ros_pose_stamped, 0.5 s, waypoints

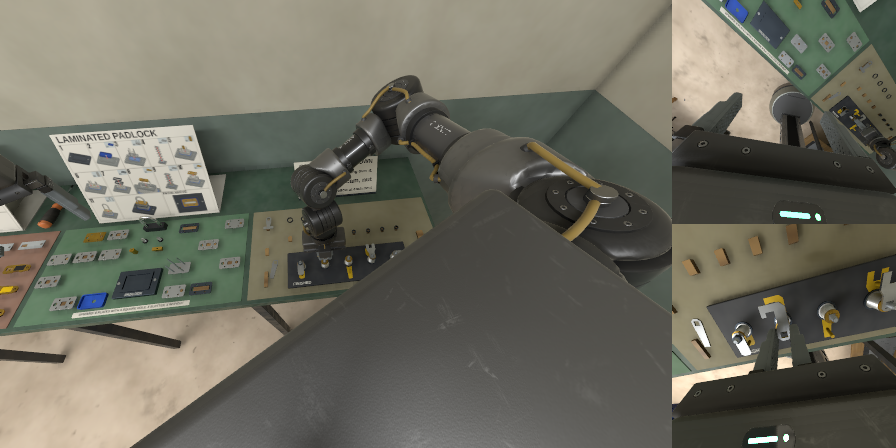R 380 -197 74, 0 0 -100, -50 -87 0, 17. L 549 228 406, 0 0 -100, 0 -100 0, 110. Head -36 58. Camera 106 -40 745, 43 -31 -85, -58 -81 0
right_pose: {position: {x: 0.3798, y: -0.1972, z: 0.0737}, orientation: {x: -0.966, y: 0.259, z: -0.001, w: 0.002}}
right_gripper: {position: 0.0171}
left_pose: {position: {x: 0.5492, y: 0.2283, z: 0.4065}, orientation: {x: -1.000, y: 0.000, z: 0.000, w: 0.000}}
left_gripper: {position: 0.1100}
head: {pan: -0.624, tilt: 1.007}

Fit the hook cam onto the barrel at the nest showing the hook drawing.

right_pose: {position: {x: 0.3798, y: -0.1949, z: 0.0692}, orientation: {x: -0.969, y: 0.248, z: -0.001, w: 0.002}}
right_gripper: {position: 0.0091}
left_pose: {position: {x: 0.5493, y: 0.2283, z: 0.4064}, orientation: {x: -1.000, y: -0.001, z: 0.001, w: 0.000}}
head: {pan: -0.622, tilt: 1.007}
